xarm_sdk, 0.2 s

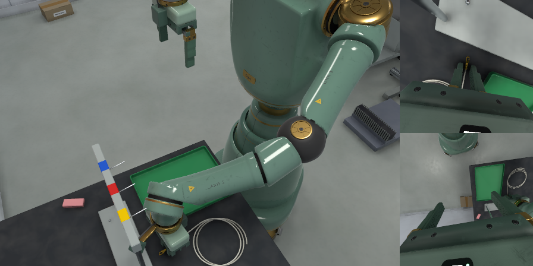R 411 14 342, 0 0 -100, 0 100 0, 110. L 615 285 13, 6 1 -100, 4 -100 -1, 17. Camera 732 603 813, -36 -55 -76, -84 55 0
right.set_servo_cartesian([411.2, 14.0, 342.4, -180.0, -0.1, 180.0])
right.set_gripper_position(850)
left.set_servo_cartesian([615.1, 285.3, 12.7, -179.7, -3.2, 2.2])
left.set_gripper_position(134)

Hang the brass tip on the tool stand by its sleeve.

right.set_servo_cartesian([411.5, 13.9, 342.3, -180.0, -0.1, 180.0])
left.set_servo_cartesian([615.5, 285.4, 12.0, -179.6, -3.2, 2.2])
left.set_gripper_position(2)
